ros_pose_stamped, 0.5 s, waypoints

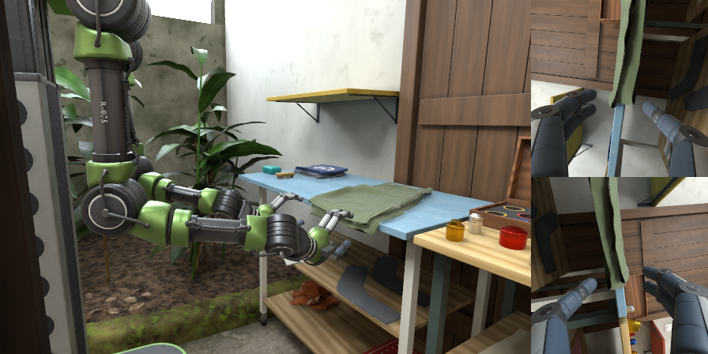R 604 -250 785, 95 27 14, -13 -4 99, 63, tips 0 -41 145, 12 40 147, -12 40 147. L 581 -38 784, 99 -7 14, 14 -1 -99, 64, tips 0 41 145, 12 -39 146, -12 -40 146. Base. Camera 84 -906 1073, 40 90 -18, 92 -40 0
right_pose: {position: {x: 0.6038, y: -0.2504, z: 0.7848}, orientation: {x: 0.398, y: 0.523, z: 0.600, w: 0.455}}
right_gripper: {position: 0.0632}
right_thumb: {thumb_x: 0.0000, thumb_y: -0.0407, thumb_z: 0.1453}
right_index: {index_x: 0.0115, index_y: 0.0396, index_z: 0.1465}
right_middle: {middle_x: -0.0115, middle_y: 0.0397, middle_z: 0.1465}
left_pose: {position: {x: 0.5812, y: -0.0380, z: 0.7837}, orientation: {x: -0.450, y: 0.479, z: -0.552, w: 0.514}}
left_gripper: {position: 0.0638}
left_thumb: {thumb_x: 0.0000, thumb_y: 0.0411, thumb_z: 0.1452}
left_index: {index_x: 0.0115, index_y: -0.0395, index_z: 0.1462}
left_middle: {middle_x: -0.0115, middle_y: -0.0400, middle_z: 0.1464}
base: {forward: 0.0000, left: 0.0000, turn_left: 0.000}

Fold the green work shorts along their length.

right_pose: {position: {x: 0.6651, y: -0.2468, z: 0.7913}, orientation: {x: 0.420, y: 0.518, z: 0.578, w: 0.470}}
right_gripper: {position: 0.0638}
right_thumb: {thumb_x: 0.0000, thumb_y: -0.0413, thumb_z: 0.1452}
right_index: {index_x: 0.0115, index_y: 0.0398, index_z: 0.1465}
right_middle: {middle_x: -0.0115, middle_y: 0.0400, middle_z: 0.1466}
left_pose: {position: {x: 0.6448, y: -0.0393, z: 0.7850}, orientation: {x: -0.471, y: 0.472, z: -0.527, w: 0.527}}
left_gripper: {position: 0.0642}
left_thumb: {thumb_x: 0.0000, thumb_y: 0.0413, thumb_z: 0.1451}
left_index: {index_x: 0.0115, index_y: -0.0398, index_z: 0.1462}
left_middle: {middle_x: -0.0115, middle_y: -0.0403, middle_z: 0.1465}
